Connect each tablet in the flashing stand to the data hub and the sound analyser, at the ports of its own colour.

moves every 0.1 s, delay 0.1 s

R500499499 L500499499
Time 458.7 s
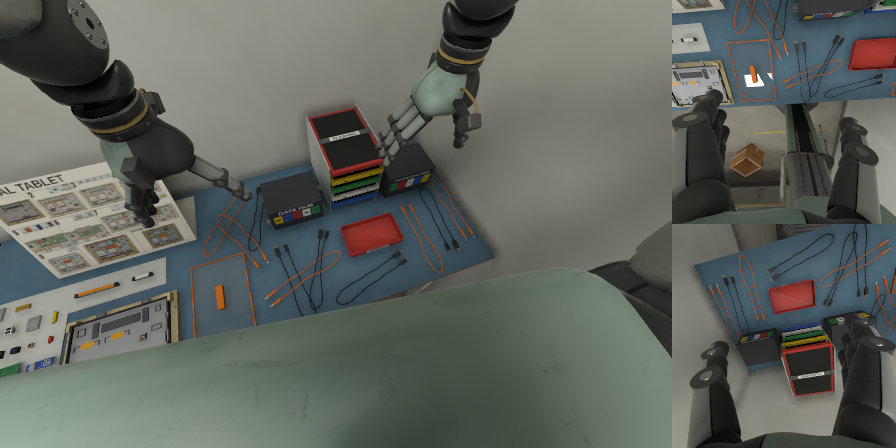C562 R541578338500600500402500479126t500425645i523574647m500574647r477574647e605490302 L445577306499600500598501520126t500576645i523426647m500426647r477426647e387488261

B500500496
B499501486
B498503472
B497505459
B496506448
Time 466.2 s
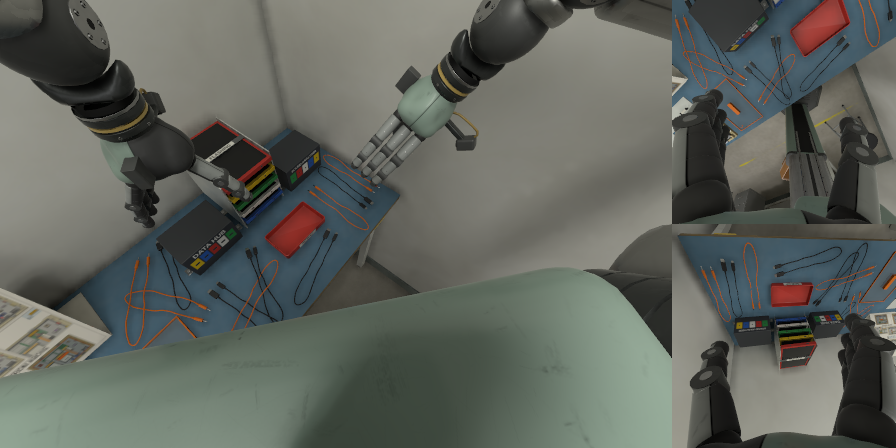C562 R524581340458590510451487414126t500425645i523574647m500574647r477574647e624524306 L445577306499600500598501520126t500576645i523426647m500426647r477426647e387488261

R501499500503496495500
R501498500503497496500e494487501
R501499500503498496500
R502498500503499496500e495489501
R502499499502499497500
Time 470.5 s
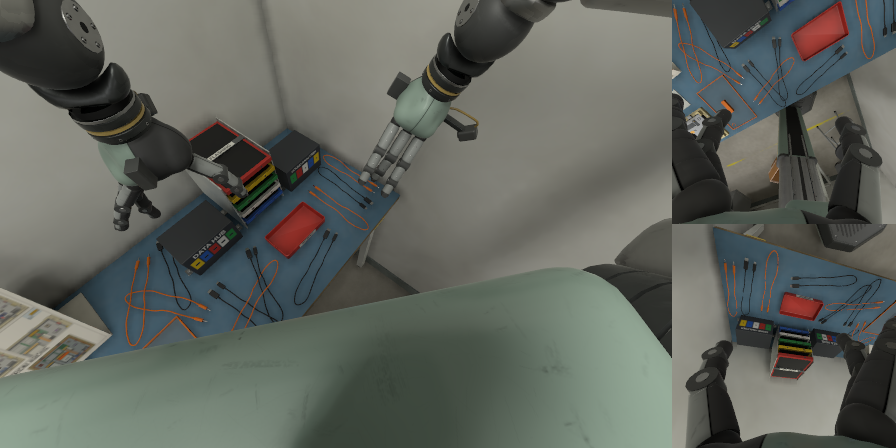C562 R526583342470594515470505405118t500431645i523603629m500567647r477603629e617514309 L444578306501600502594498533118t500569645i523398629m500433647r477398629e384489260

R498523508508463489500t500508500m500489500e485496513 L492502504504466494500t500492500m500511500
R499525508508459488500t500506499m500489499 L492502504504463492500t500494500m500511500
R499524509508458489500t500506499m500489499 L493502504504463491500t500495500m500511500e484514487
R500526508508456489500t500506499m500489498 L492501505503462490500t500494499m500511500e485514486
R500526508507456489500t500507500m500489495 L493501505502463489500t500493499m500511500e485516487
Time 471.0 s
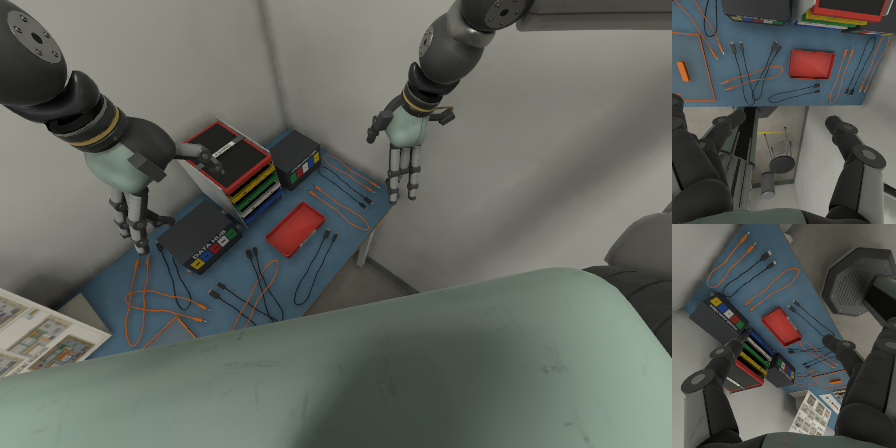C562 R525596346480597511541519411090t500442645i523603629m500550646r477603629e609513316 L441579309509599513555484582091t500558646i523398629m500449647r477398629e376497253

R500525509505456489500t500508500m500489490 L493502504502463488500t500492499m500511500e485518487
R499525509504457490500t500509500m500489487 L492502504501464488500t500491500m500512500
R499525509503456490500t500509497m500490489 L492502504500464487500t500491500m500512500
R500525509502456490500t500509493m500490493 L493502505500464486500t500491500m500512500
R500526509501456491500t500509490m500490497e474502513 L493501505499464484500t500491500m500505500
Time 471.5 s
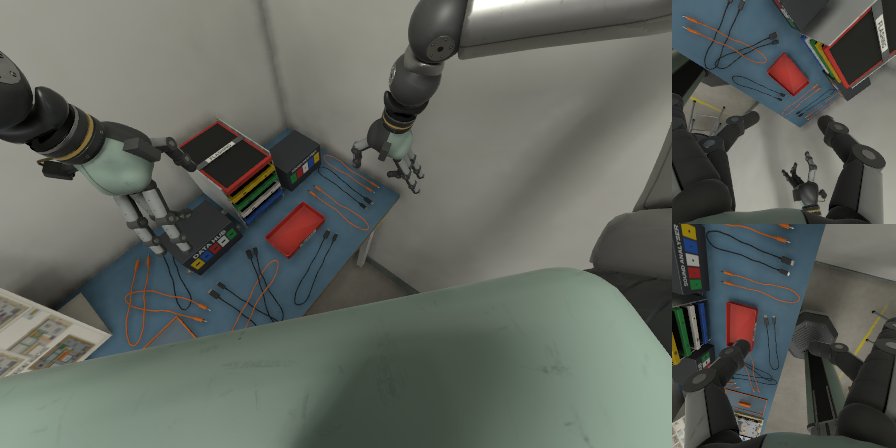C562 R525611352491599508596510474062t500452645i523603629m500532633r477603629e598514324 L436580313517595526485477596064t500548645i523398629m500466647r477398629e368507245

R500529509500456492500t500510488m500490499e473503513 L493501504498465483500t500491500m500506500e488521483
R500533509499459492500t500510489m500489500 L493501504498468484500t500490500e490518484
R501537508499464493500t500510493m500493500 L495501503498473486500t500489500e492516488
R502540507499472495500t500508496m500495500e484528514 L497502502498479488500t500488500e494514491
R503541505499481497500t500507499m500496500e491531512 L498501502499486492500t500489497i500501501m500518494r500501501
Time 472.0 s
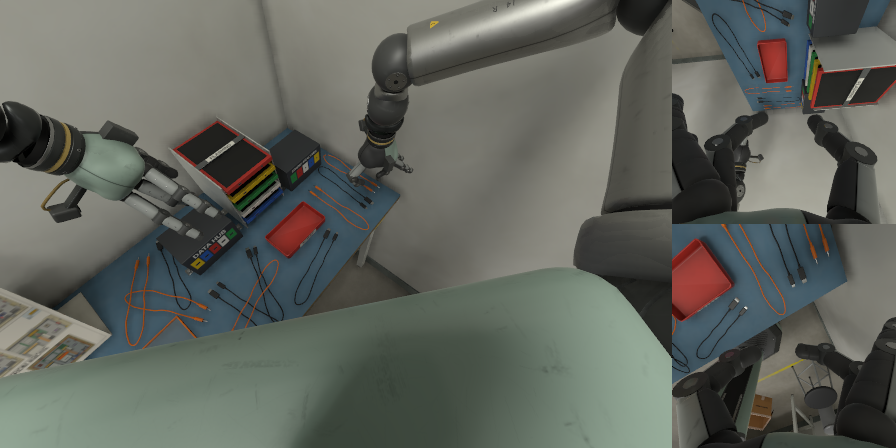C562 R525628357502600504587496549032t500468630i523603629m500518631r477603629e583517331 L433581316525589537427493568043t500535645i523398629m500474647r477398629e362518237

R504541503500489498500t500506500e489528510 L500499501500491496500t500499500i500500501m500500499r500500501
R503538502501495499500t500507501 L501499499500496498500t500499500m500497500
R503538500500498500500t500509501 Lt500500501
R503539500t500505500 L501499499500500500500
R503539501t500505500e498534504
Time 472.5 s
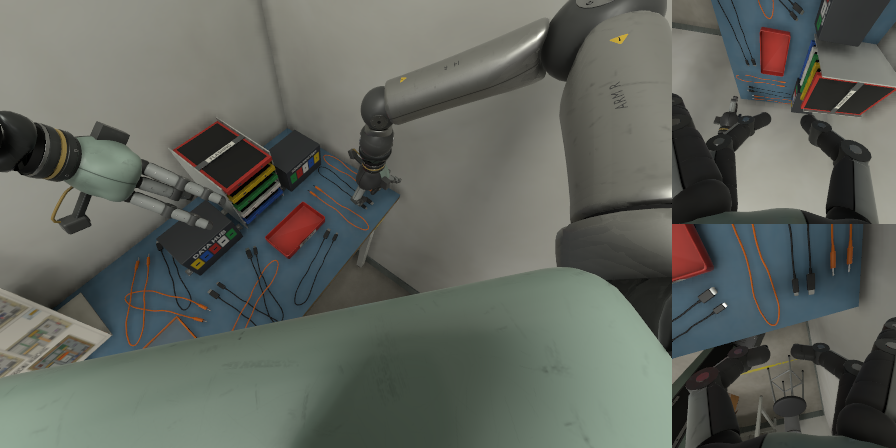C562 R526651359505600503575494566019t500478629i523603629m500515631r477603629e578533336 L432582317527587540417500556034t500528645i523397629m500476646r477397629e361521234

R503539501t500504499e498536502 Lt500499500e501499503
R503538501t500503498i500499501m500493497r500499501
R503535500t500501500i500499500m500499500r500499500
R502527501t500501499m500498499
R502519500t500501500i500501499m500503501r500501499
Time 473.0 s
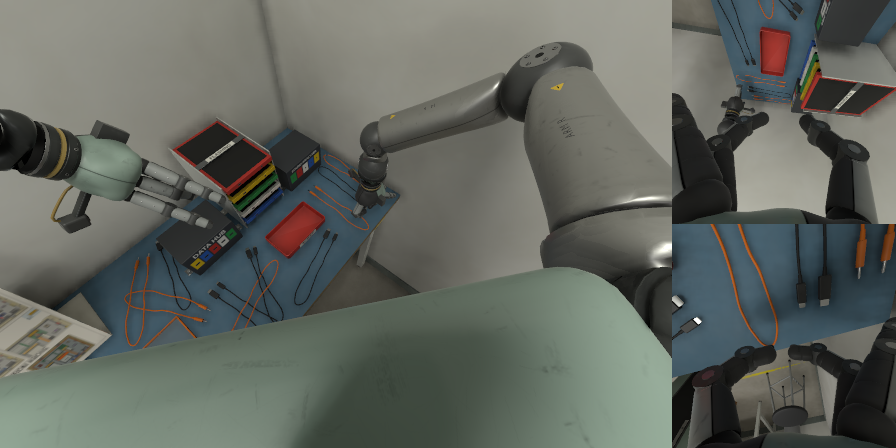C562 R527672360505600503575494566010t500483628i523602630m500511629r477602630e575549337 L432581317527587540417500556034t500527645i523398629m500475646r477398629e361521234

R501510500t500501500i500504496r500504496
R501504499i500504496r500504496
Ri500504496r500504496
Ri500503498r500503498
Ri500502498r500502498
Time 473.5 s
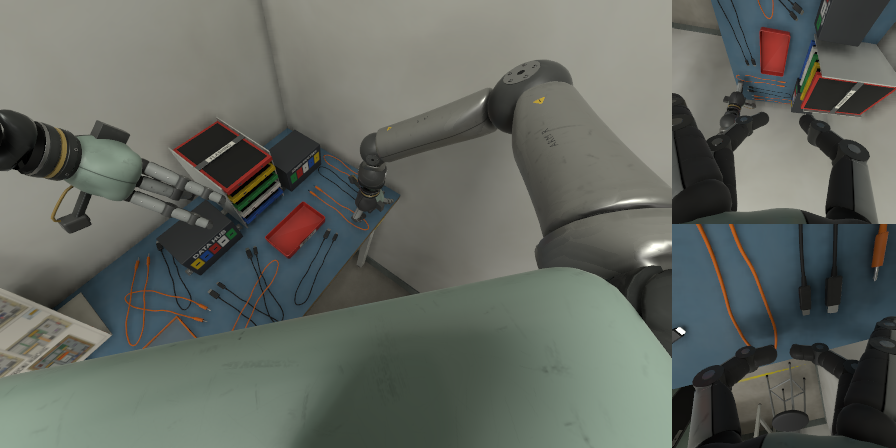C562 R528678360505600503575494566012t500484629i523600632m500514630r477600632e574554337 L432581317527587540417500556034t500527645i523398629m500475646r477398629e361521234

Ri500503497r500503497
Rr500501499 L501499498
R502499500i500501499r500501499 L502499498
L502498498
hold
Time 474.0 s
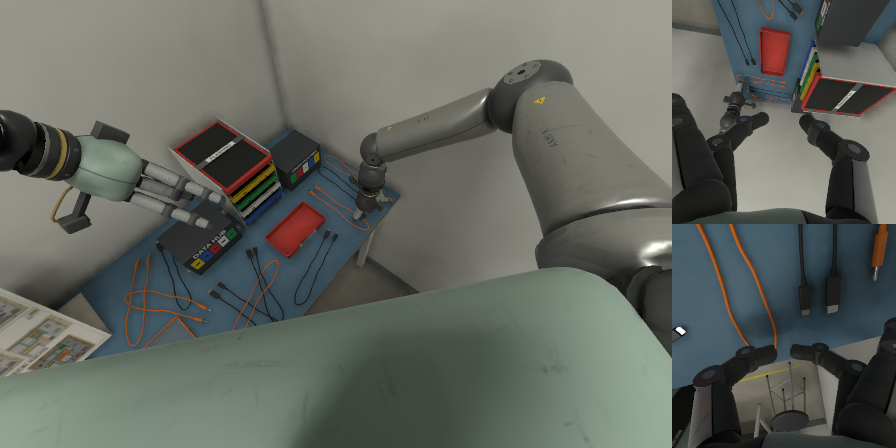C562 R528678361505600503575494566012t500484629i523603629m500514630r477602629e574553337 L432581317527587540417500556034t500527645i523398629m500475646r477398629e361521234

hold
hold
R500500498
R499502498501501500500
R499504497
R499504497500502500500
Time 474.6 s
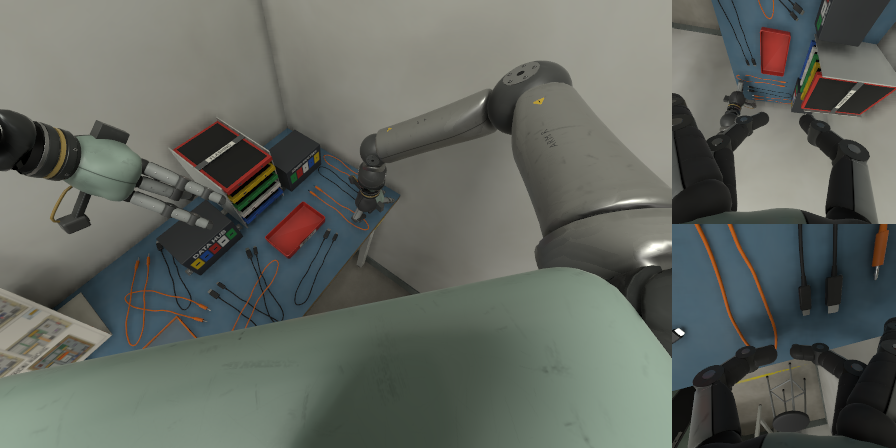C562 R527679360505600504575494565012t500484629i523603629m500514630r477602629e574554337 L432581317527587540417500556034t500527645i523398629m500475646r477398629e361521234

R500504497
R500504497500502500500
R499504498e502510498
R499504498500502501500e503512498
R500504497e500509499
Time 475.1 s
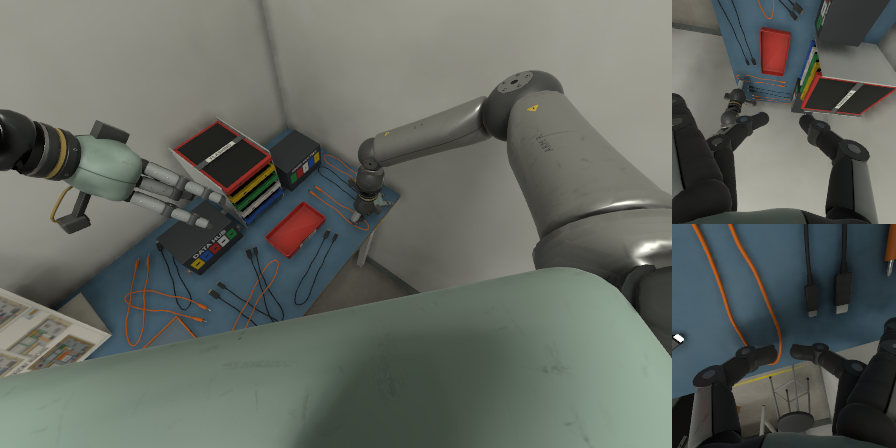C562 R527681359505600504578494563012t500484629i523603629m500514630r477602629e573557337 L432581316527587540417500556034t500527645i523398629m500475646r477398629e361521234

R499503498500501500500e498506499
R499504498500501500500
R500504498
R501504499
R501503499
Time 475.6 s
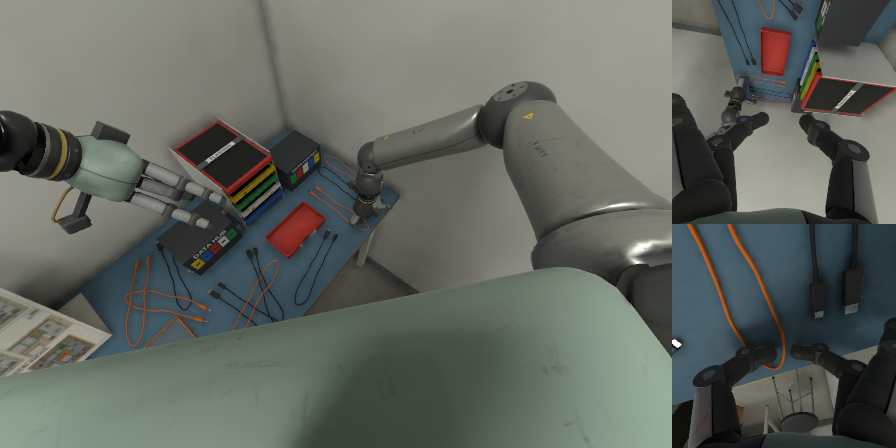C562 R526684359505600503579494561012t500484629i523603629m500514630r477602629e573561336 L432581317527587540417500556034t500527645i523398629m500475646r477398629e361521234

R501504499
R501504500
R501504499
R501499499t500500501
hold
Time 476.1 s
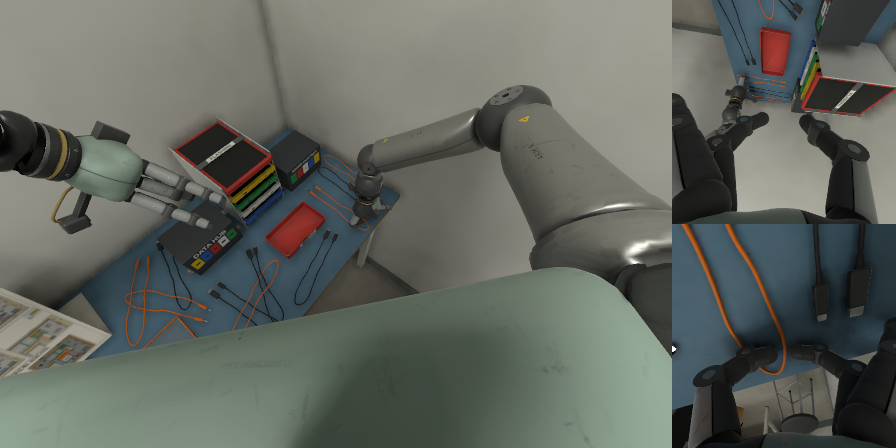C562 R526686359505600503579494561011t500485628i523602629m500514630r477602629e573562336 L432581317527587540417500556034t500527645i523398629m500475646r477398629e361521235

hold
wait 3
Rt500502500m500499500
Rt500505500m500496500
hold
Rt500504500m500496500
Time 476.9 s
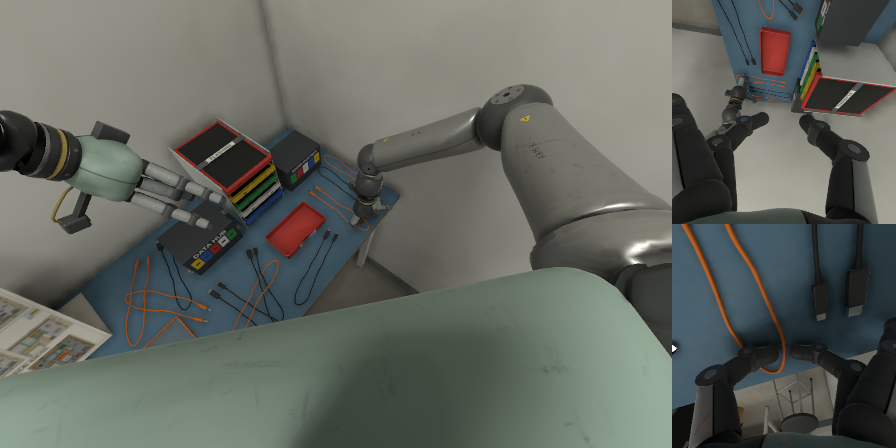C562 R526686359505600503579494561008t500486629i523602629m500512630r477602629e573562336 L432581317527587540417500556034t500527645i523398629m500475646r477398629e361521234

Rt500504500m500496500
Rm500496500
Rt500503500m500496500
R501500499t500504500m500496500
Rt500504500m500495500
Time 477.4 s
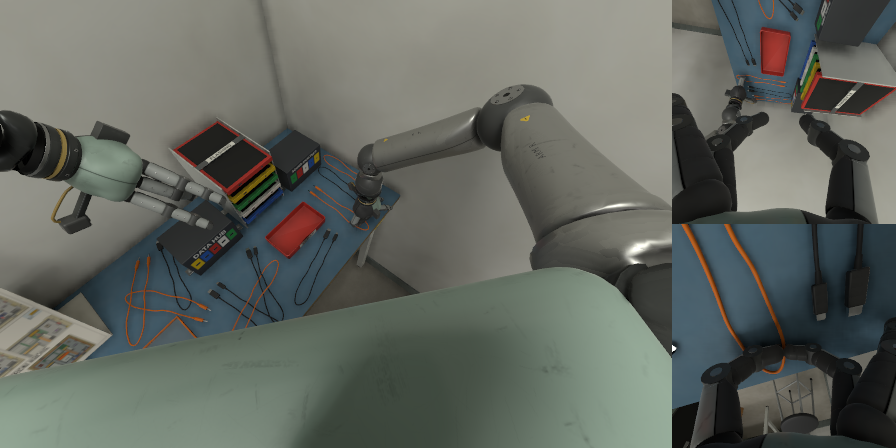C562 R526686359505600503579494561000t500491629i523603629m500507630r477602629e573562336 L432581317527587540417500556034t500527645i523398629m500475646r477398629e361521234

Rt500504500m500495500
Rt500500499m500499500
Rt500502498i500499501m500496497r500499501
Rt500505497i500495505m500492496r500495504
R501500499t500506496i500494505m500491494r500494505
R501496499i500494505m500491495r500494505
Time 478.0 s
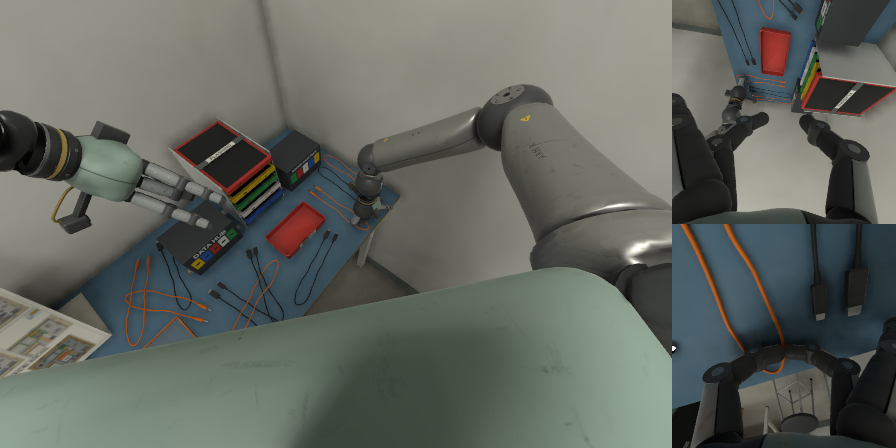C562 R526686359505600503579494561000t500492629i523602630m500506631r477601630e573562336 L432581317527587540417500556034t500527645i523398629m500475646r477398629e361521235

R501491499i500494505r500494505
R500487499i500494505r500494505
R500485499i500493505r500493505
R501480499r500493504
R501473499500501500500r500494504
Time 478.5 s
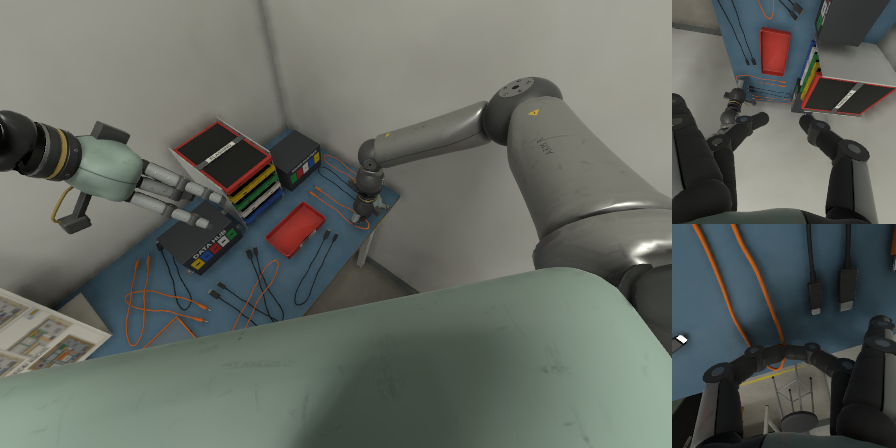C562 R526681358505600503579494561000t500492629i523592638m500506631r477592638e575559336 L432581316527587540417500556034t500527645i523398629m500475646r477398629e361521234

R501466499501502500500i500496502r500494504
R501461499501505501500i500495503r500493504
R501460499502514502500i500495503r500497502
R501462499503523504500i500495503
R501468499504531506500r500499500
